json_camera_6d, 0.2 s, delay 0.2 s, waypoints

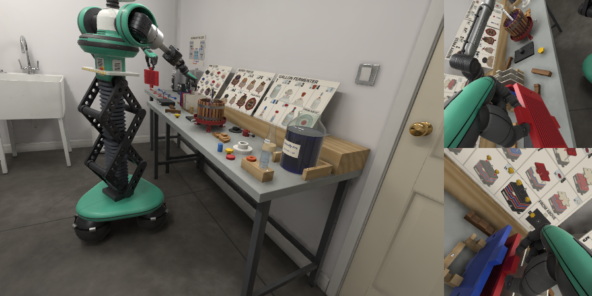R -242 -466 1849, -3 97 24, 87 -10 49, 25, tips 15 19 124, 15 76 125, 6 43 74, -10 40 66, -21 39 60. L -548 -622 1798, -3 89 45, -81 -28 51, 13, tips 15 -26 124, 15 -64 125, 7 -45 63, -11 -43 57, -22 -42 51. Base. Camera 1184, 10 -93 -35
{"right": {"position": [-0.242, -0.466, 1.849], "rotation": [-0.501, -0.222, 0.837, 0.865, -0.099, 0.492], "gripper": 0.025, "thumb": [0.015, 0.019, 0.124], "index": [0.015, 0.076, 0.125], "middle": [0.006, 0.043, 0.074], "ring": [-0.010, 0.040, 0.066], "little": [-0.021, 0.039, 0.060]}, "left": {"position": [-0.548, -0.622, 1.798], "rotation": [-0.585, 0.352, -0.731, -0.811, -0.283, 0.513], "gripper": 0.013, "thumb": [0.015, -0.026, 0.124], "index": [0.015, -0.064, 0.125], "middle": [0.007, -0.045, 0.063], "ring": [-0.011, -0.043, 0.057], "little": [-0.022, -0.042, 0.051]}, "base": [0.000, 0.000, 0.000]}

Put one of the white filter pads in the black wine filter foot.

{"right": {"position": [-0.243, -0.453, 1.853], "rotation": [-0.507, -0.219, 0.834, 0.861, -0.096, 0.499], "gripper": 0.028, "thumb": [0.015, 0.018, 0.124], "index": [0.015, 0.076, 0.125], "middle": [0.006, 0.044, 0.074], "ring": [-0.010, 0.040, 0.066], "little": [-0.021, 0.039, 0.060]}, "left": {"position": [-0.549, -0.622, 1.797], "rotation": [-0.585, 0.352, -0.731, -0.811, -0.283, 0.513], "gripper": 0.000, "thumb": [0.020, -0.063, 0.109], "index": [0.022, -0.029, 0.108], "middle": [0.007, -0.045, 0.063], "ring": [-0.011, -0.043, 0.056], "little": [-0.021, -0.042, 0.051]}, "base": [0.000, 0.000, 0.000]}
